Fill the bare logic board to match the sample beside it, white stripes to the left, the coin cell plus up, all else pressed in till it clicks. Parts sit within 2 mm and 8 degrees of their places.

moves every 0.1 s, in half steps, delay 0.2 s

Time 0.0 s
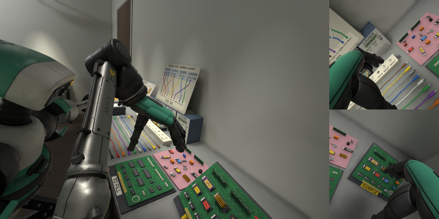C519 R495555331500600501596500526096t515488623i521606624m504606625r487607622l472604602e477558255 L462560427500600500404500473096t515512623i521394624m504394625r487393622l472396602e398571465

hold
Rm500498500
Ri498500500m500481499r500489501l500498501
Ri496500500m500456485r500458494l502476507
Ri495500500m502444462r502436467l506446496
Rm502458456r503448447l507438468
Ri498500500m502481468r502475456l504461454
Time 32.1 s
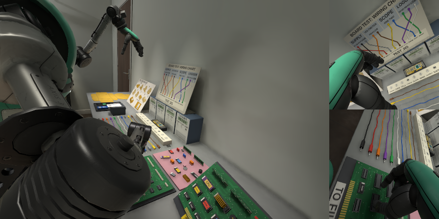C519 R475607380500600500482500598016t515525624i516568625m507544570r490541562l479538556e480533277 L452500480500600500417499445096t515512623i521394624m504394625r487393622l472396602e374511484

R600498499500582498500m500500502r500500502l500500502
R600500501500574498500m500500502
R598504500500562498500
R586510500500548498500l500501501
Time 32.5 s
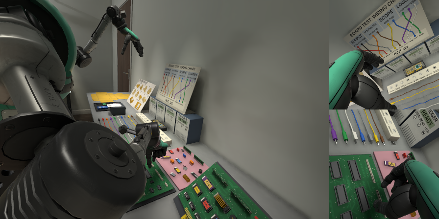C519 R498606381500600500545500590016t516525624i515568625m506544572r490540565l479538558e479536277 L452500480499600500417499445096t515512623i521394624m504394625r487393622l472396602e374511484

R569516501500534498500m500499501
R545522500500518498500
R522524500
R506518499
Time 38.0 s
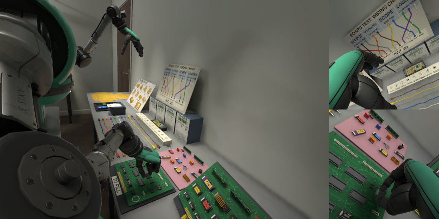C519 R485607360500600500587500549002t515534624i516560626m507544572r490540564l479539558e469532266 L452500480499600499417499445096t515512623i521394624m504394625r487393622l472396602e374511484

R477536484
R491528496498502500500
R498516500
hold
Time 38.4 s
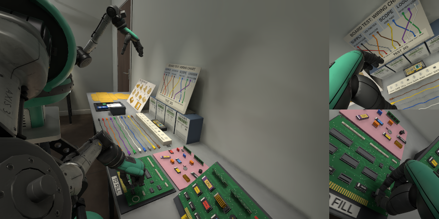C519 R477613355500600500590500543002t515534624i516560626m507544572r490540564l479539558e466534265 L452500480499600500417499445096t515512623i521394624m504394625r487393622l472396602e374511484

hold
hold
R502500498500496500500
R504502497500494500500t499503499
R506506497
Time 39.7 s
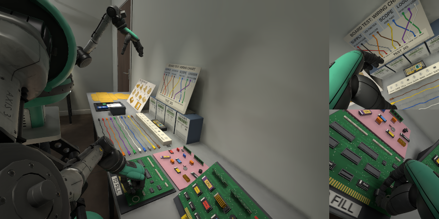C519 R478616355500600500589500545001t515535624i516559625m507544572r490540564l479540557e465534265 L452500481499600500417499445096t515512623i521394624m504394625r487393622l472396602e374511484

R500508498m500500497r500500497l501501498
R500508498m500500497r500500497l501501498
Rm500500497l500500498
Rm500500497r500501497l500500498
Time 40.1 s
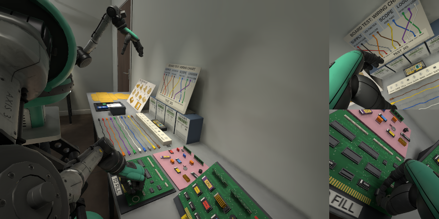C519 R478617355501600500589500545000t515536624i516558625m507544568r490540560l479540554e465535265 L452500481499600500417499445096t515512623i521394624m504394625r487393622l472396602e374511484

hold
Rm500501498l500501498
Rt501513496i502488496l500501499
R500502498t500504499i500496499m500500501l500500501
R500500498t500499500i500501500r500500501
R502498500t500499500i500501500l500499501
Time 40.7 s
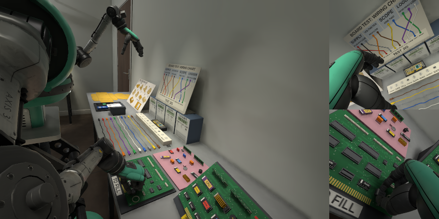C519 R478617355501600500589500545001t515535624i516559626m507545564r490541557l478541552e465535265 L452500481499600500417499445096t515512623i521394624m504394625r487393622l472396602e374511484

R502494500t500498500i500502500
R502484500t500498500i500502500
R500474502t500498500
R497460507i500502500m500500502r500500502l501500502
R495450515500504500500i499502500m500498504l500500502
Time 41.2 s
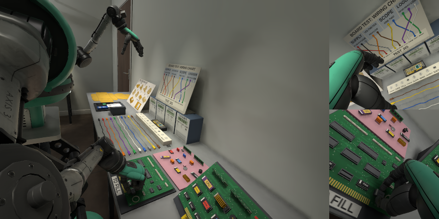C519 R479615355500600499589500545005t515533624i516561626m507544565r490541558l478540553e466533264 L452500480499600500417499445096t515512623i521394624m504394625r487393622l472396602e374511484

R486460533t500499500m500500503r500499506l501499505e501524514
R476482547500504502500m500500502l500499504e491556528
R481508538t500499500m500500502r500499504l500499504
R489522518500502500500m499500502l500500502
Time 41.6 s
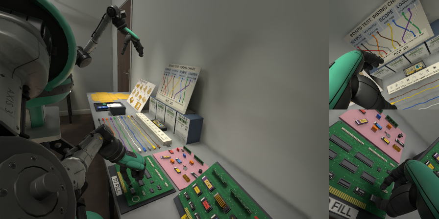C519 R476607359500600500590500544007t515531624i515563626m507543568r491540562l479539556e466537267 L452500480499600500417499445096t515512623i521394624m504394625r487393622l472396602e374511484

R497518507m499500502r499500502
Rm500500502
Rm500500502
Rm500500502r500500501l500500501
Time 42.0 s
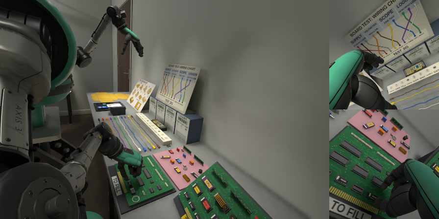C519 R474610364500600500591500542007t515531624i515564626m506543570r490540565l479539559e464543269 L452500481499600500417499445096t515512623i521394624m504394625r487393622l472396602e374511484

Rt500502500i500496500m500500503
Rt500504500i501494500
Ri501494500
Rt500504500i501494500
Rt500504500i501494500
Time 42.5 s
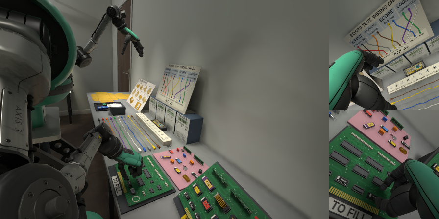C519 R474610364500600500591500542003t515533624i516559626m506543574r490540566l478539560e464543269 L452500481499600500417499445096t515512623i521394624m504394625r487393622l472396602e374511484

Ri501494499
Rt500504500i500495499
Rt500504500
Rt500504500
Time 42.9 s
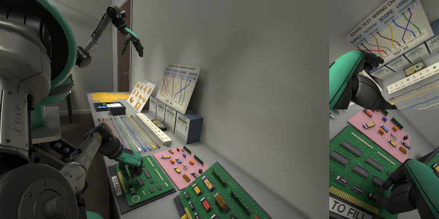C519 R474610364500600500591500542000t515537624i517552625m506543574r490540566l478539560e464543269 L452500480499600500417499445096t515512623i521394624m504394625r487393622l472396602e374511484

Rt500505500
Rt501505498i501495498r500500499l501500499
Rt500506498i501493498m500500497r500500497l501500497
Rt500504498i501494498
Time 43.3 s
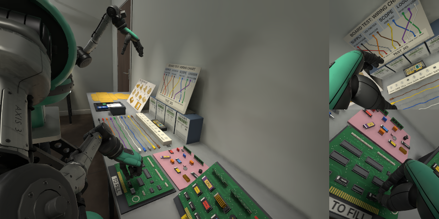C519 R474610363500600500591500542000t515540625i516552626m506543574r490540566l478539560e464543269 L452500480499600500417499445096t515512623i521394624m504394625r487393622l472396602e374511484

Rm500500497r500500497
R500506498m500500497r500501498l500500498
R498512498t501505499r500501498l500501498
R498516500t501504499i501496499m500500498r500501498
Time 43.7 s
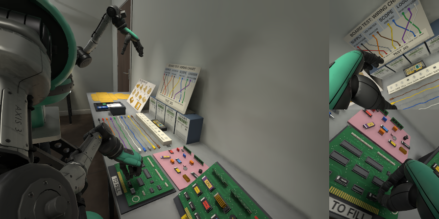C519 R474610363500600500591500542000t515540624i517551625m507543571r490540563l479539557e464543269 L452500480499600500417499445096t515512623i521394624m504394625r487393622l472396602e374511484

R500514502502500500500
R500508500
hold
hold
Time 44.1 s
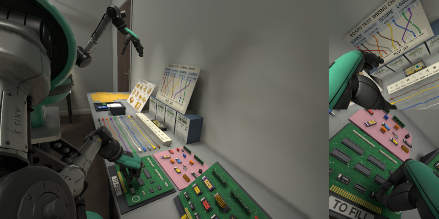C519 R474613364500600500591500542000t515540624i517551626m507543569r490541561l479540555e463544270 L452500480499600500417499445096t515512623i521394624m504394625r487393622l472396602e374511484

hold
R500506500t500504498
R500510500498500500500
R500512500
R500510500t500504499i500497499
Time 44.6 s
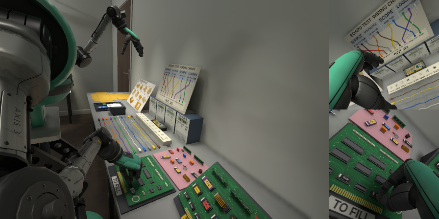C519 R474614363500600500591500542000t515540624i517551626m507543569r490541561l479540555e463544270 L452500480499600500417499445096t515512623i521394624m504394625r487393622l472396602e374511484

R500508500
R498506500t501507498i501493498
Rt502515494i503485494m500501499l500500499
R500504498t503522491i504479490m500500497r500501498l500501498
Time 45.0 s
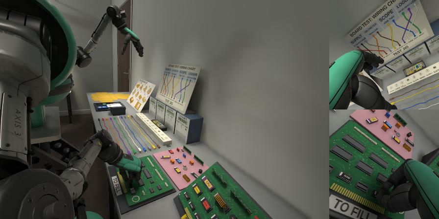C519 R474616364500600500591500542000t515539624i517551625m507543569r490541561l479540555e463545270 L452500480499600500417499445096t515512623i521394624m504394625r487393622l472396602e374511484

R500502498t502517494i503485494r500501497
R500500498i502487495m500500497l500501498
Rt503523491i504480490m500501498r500501498
R500500498t502515495i502488495
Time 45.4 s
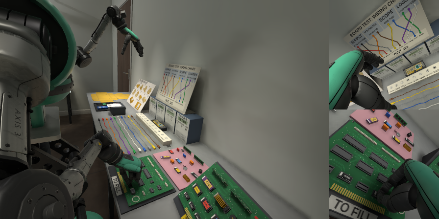C519 R474616364500600500591500542000t514540624i517549625m507543566r490542559l478541553e462545270 L452500481499600500417499445096t515512623i521394624m504394625r487393622l472396602e374511484

hold
Rt504523491i504479490
R500500500i504479490
R500498500t503514495i503488495m500500502r500499501l501499501
R500496500t502497499i500504499m500500506r500498503l500500503
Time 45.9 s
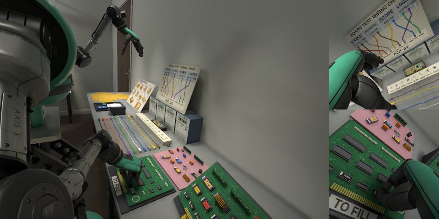C519 R474616363500600500591500542000t514541624i517550625m507545565r490542557l478542552e463545270 L452500481499600500417499445096t515512623i521394624m504394625r487393622l472396602e374511484

R500494500t501486500i498516500m500498508r500498507l500499504
R502490502t500485500i495517500m500499508r500499507l500499503
R502484502i497513501l500500503
R504478501l500500502
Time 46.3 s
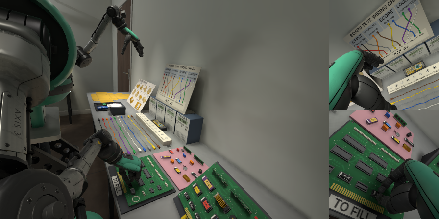C519 R474615363500600500591500542005t515532624i516562625m507543572r490540564l478540556e463544270 L452500480499600500417499445096t515512623i521394624m504394625r487393622l472396602e374511484

R516470509r500500501
R534466518
R557472530l501499502
R577482538
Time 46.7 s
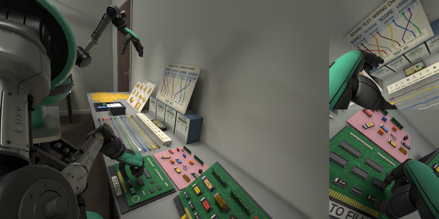C519 R478609365500600500591500542013t515527624i515567626m507543575r490540566l478540558e465543270 L452500480499600500417499445096t515512623i521394624m504394625r487393622l472396602e374511484

R585490543l501499501e527516538
R590494546e529518543
R592496546e527520546
R590498546502502500500e525520548
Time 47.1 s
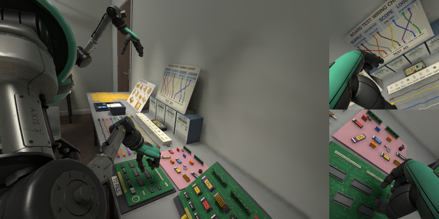C519 R495606374500600499590501543013t515527624i515567626m507543575r490540566l479539559e470547278 L452500480499600500417499445096t515512623i521394624m504394625r487393622l472396602e374511484

R590502546
R588504544
R578510538
R563516531
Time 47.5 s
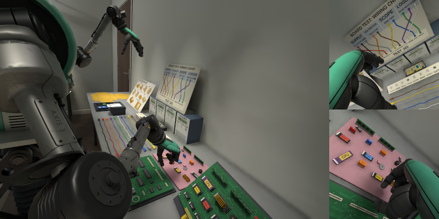C519 R513607385499600500591501542013t515527624i515567626m507543575r490540566l479539559e475551289 L452500480499600500417499445096t515512623i521394624m504394625r487393622l472396602e374511484

R538522517
R518524507
R504518501
hold
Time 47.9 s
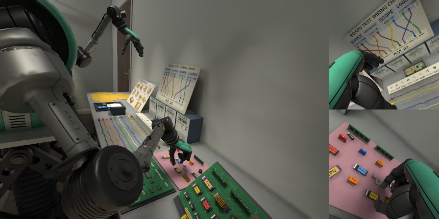C519 R522610389499600500591501542013t515527624i515567626m507543575r490540566l479539559e477553295 L452500481499600500417499445096t515512623i521394624m504394625r487393622l472396602e374511484

hold
hold
R502512500500502500500
R502522500
